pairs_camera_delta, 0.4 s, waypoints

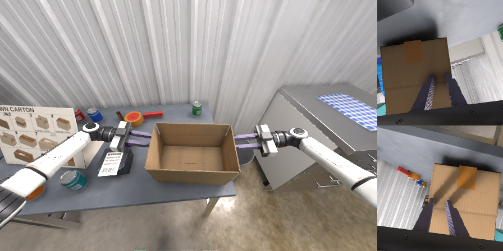R 184 80 564, -96 12 24, -3 82 -57, 30. L -152 72 572, 97 18 19, 4 -82 58, 30. Base. Head 0 46. Camera 1362, 0 -70 -72

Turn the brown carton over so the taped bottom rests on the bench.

R: position x=+3 y=+14 z=+26 rotation rx=-9.3 ry=+1.1 rz=-0.4 | L: position x=-1 y=+13 z=+28 rotation rx=-8.9 ry=-1.0 rz=+1.2 grip=-1 | base forward=-1 left=+0 turn_left=+0.0
